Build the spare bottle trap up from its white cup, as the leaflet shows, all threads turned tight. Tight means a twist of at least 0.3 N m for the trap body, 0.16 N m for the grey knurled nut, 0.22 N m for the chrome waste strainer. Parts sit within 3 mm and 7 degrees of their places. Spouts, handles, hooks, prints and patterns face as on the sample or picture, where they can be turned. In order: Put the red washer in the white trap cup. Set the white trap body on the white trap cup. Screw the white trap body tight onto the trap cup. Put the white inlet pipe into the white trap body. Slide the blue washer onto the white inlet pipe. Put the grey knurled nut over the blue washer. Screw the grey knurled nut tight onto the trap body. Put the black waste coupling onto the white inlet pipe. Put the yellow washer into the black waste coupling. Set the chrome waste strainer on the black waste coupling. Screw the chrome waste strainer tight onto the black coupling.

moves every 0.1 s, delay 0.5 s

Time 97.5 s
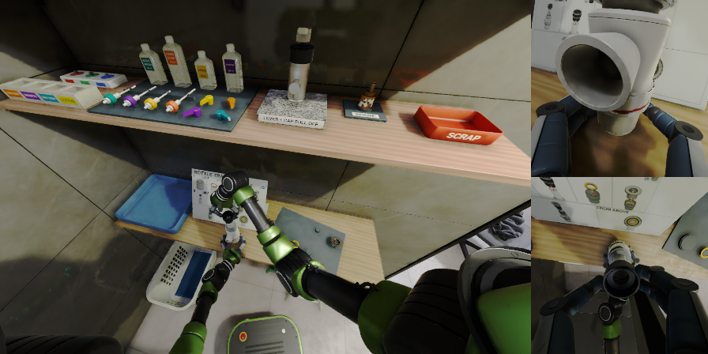C548 R458676352502600500600498500040t500472644i512529646m488530646e524647286 L459728351494522597600500507050t500533645i512467646m488466646e445661229

hold
R502512498t500529489i500477493m500475493
hold
Lt500472492i500525492m500527492
hold
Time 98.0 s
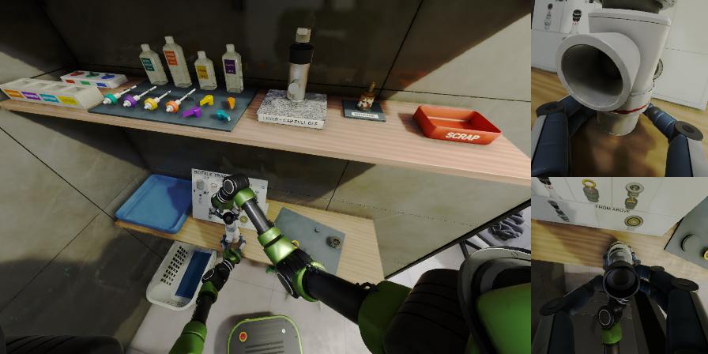C548 R458680353502600501600498500040t500472644i512529646m488530646e524647286 L459728352494522597600500507050t500533645i512467646m488466646e444661230

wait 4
R502505499t500515496i500488498m500487498 L500501498t500485497i500513497m500514497
R502501499500501499500t500501500i500499500m500499500 L500499498t500501500i500501500m500501500
R501500500500502500500t500499500i500501500m500501500 Lt500501500i500499500m500499500
R501500499500503500500t500498500i500502500m500502500 Lt500502500i500497500m500497500
Rt500497500i500503500m500503500 L501499498t500502500i500496500m500496500
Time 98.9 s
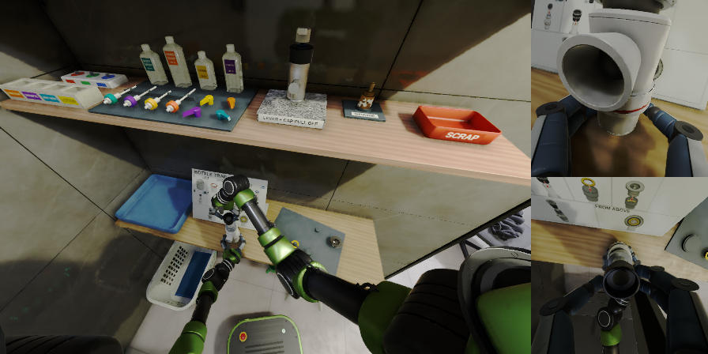C548 R458680353502600501600498500040t500472644i512529646m488530646e524647286 L459728352494522597600500506050t500534645i512467646m488466646e444662230

R501497498500502500500t500493500i500507500m500506500 L501499496t500507500i500492500m500492500
R501488498t500492501m500506500 L502497489502500500500t500518500i500484500m500485500
R502476499500501500500t500494501m500504500 L502495479504500500500i500485500m500486500
R506460499i500503501 L503491465506500501500t500511500i500489500
R514451498 L504486455507500501500
R531464495 L504475455508500501500
